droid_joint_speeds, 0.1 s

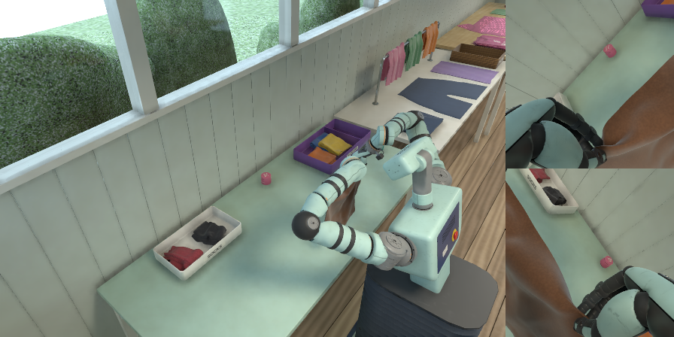R joints 121 73 -58 131 136 -112 114, 385 -110 294, -10 -2 -100, 97 22 -10, 2, tips 13 34 103, 18 48 105, 4 49 105. L joints 122 70 -59 131 142 -123 134, 384 116 294, -10 0 -99, -99 -2 10, 1, tips 13 -34 103, 18 -48 105, 4 -48 104. Torso joints 158. Base. Camera -134 1126 1267, 54 -59 -59, -76 -65 -5

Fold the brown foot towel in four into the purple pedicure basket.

[0.15, 0.05, -0.02, 0.12, 0.29, 0.03, 0.13, 1.00, 0.000, 0.000, 0.000, 0.000, 0.000, 0.000, 0.000, 0.000, 0.000, 0.17, 0.07, -0.04, 0.13, 0.30, 0.08, 0.09, 0.99, 0.000, 0.000, 0.000, 0.000, 0.000, 0.000, 0.000, 0.000, 0.000, 0.000, 0.000, 0.000, 0.00]
